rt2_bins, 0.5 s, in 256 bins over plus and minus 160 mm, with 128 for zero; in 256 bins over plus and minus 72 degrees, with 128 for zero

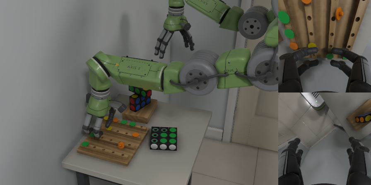R 460 -260 967, 0 0 -100, 65 76 0, 126, tips 18 -74 147, 18 74 147, -18 74 147, -18 -74 147. L 611 152 823, 13 -2 -99, 5 100 -1, 30, tips 18 23 131, 18 -23 131, -18 -23 131, -18 23 130. Base. Camera 156 949 1518, 31 -80 -52, -94 -35 -2

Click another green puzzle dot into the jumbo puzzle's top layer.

0 128 128 128 128 128 128 0 128 128 128 128 128 128 128 128 128 128 128 128 152 139 119 129 128 128 192 128 128 128 128 128 128 128 128 128 128 128 128 128 128 128
